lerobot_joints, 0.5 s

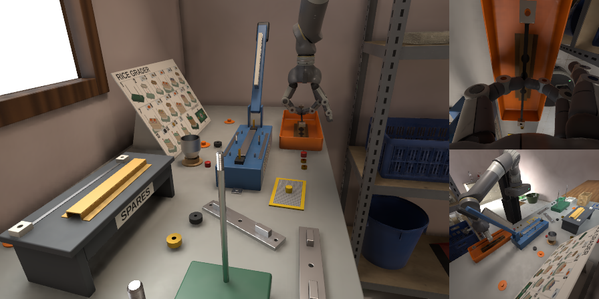R joints 41 64 -46 76 28 72 73, 314 -611 70, 0 1 -100, -99 13 0, 0, tips 0 -12 158, 30 95 176, 0 10 160, -30 95 177. Torso joints 786. Base. Camera 482 397 356, 11 -91 -39, -99 -11 -4
{"j1.pos": 41.0, "j2.pos": 63.7, "j3.pos": -46.2, "j4.pos": 75.9, "j5.pos": 28.2, "j6.pos": 71.6, "j7.pos": 73.2, "grip.pos": 0, "thumb_x.pos": 0.0, "thumb_y.pos": -12.4, "thumb_z.pos": 157.8, "index_x.pos": 30.3, "index_y.pos": 94.7, "index_z.pos": 176.3, "middle_x.pos": 0.0, "middle_y.pos": 9.7, "middle_z.pos": 159.7, "ring_x.pos": -30.3, "ring_y.pos": 94.6, "ring_z.pos": 176.6, "t1.pos": 785.8, "forward.pos": 0.0, "left.pos": 0.0, "turn_left.pos": 0.0}

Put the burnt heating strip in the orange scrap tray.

{"j1.pos": 40.8, "j2.pos": 64.0, "j3.pos": -46.0, "j4.pos": 76.4, "j5.pos": 29.1, "j6.pos": 70.4, "j7.pos": 73.4, "grip.pos": 0, "thumb_x.pos": 0.0, "thumb_y.pos": -6.2, "thumb_z.pos": 153.9, "index_x.pos": 30.3, "index_y.pos": 94.2, "index_z.pos": 175.9, "middle_x.pos": 0.0, "middle_y.pos": -0.9, "middle_z.pos": 153.0, "ring_x.pos": -30.3, "ring_y.pos": 94.5, "ring_z.pos": 176.7, "t1.pos": 785.8, "forward.pos": -0.1, "left.pos": 0.0, "turn_left.pos": 0.0}
